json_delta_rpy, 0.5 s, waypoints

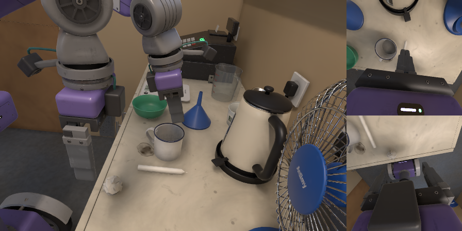R 502 -86 1013, 0 0 -100, 0 -100 0, 94. L 635 63 998, 27 2 -96, 4 -100 -1, 0. Camera 617 -347 1261, 2 84 -54, 99 4 9

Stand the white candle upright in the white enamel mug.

{"right": {"position": {"x": 0.9, "y": -0.3, "z": -0.6}, "rotation": {"roll": 0.0, "pitch": 0.1, "yaw": 0.0}}, "left": {"position": {"x": 13.2, "y": -11.2, "z": -78.7}, "rotation": {"roll": -0.5, "pitch": 11.3, "yaw": -2.3}, "grip": 0.30}}
